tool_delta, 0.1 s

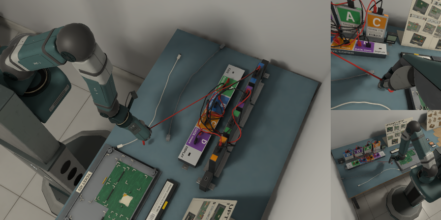R -166 1338 583, 18 90 39, 57 23 -79, 0, tips 16 42 126, 18 52 126, 7 45 65. Base. Camera 1431, -7 89 45, 100 7 0

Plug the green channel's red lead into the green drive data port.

R499499499500500500500t499510497i500492497m500500500 B500500500
